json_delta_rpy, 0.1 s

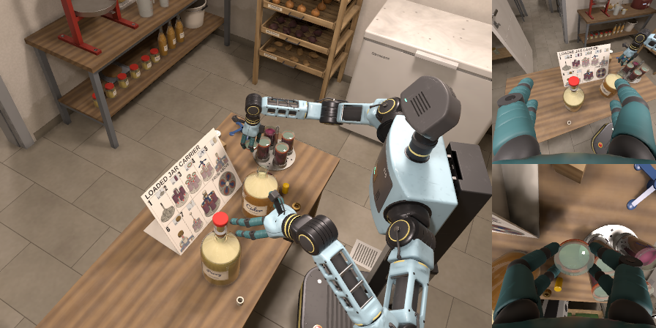R 554 -374 911, 0 0 -100, -27 -96 0, 39, tips 19 -27 130, 19 29 131, -19 29 131, -19 -28 131. L 471 242 1306, 63 -53 -57, -64 -76 0, 112, tips 19 66 131, 19 -66 131, -19 -66 131, -19 66 131. Base. Camera 445 841 2198, 7 -65 -76, -99 -15 4

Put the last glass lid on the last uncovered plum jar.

{"right": {"position": {"x": -3.7, "y": -25.7, "z": 0.5}, "rotation": {"roll": 0.0, "pitch": -0.1, "yaw": 0.3}, "grip": 0.22}}
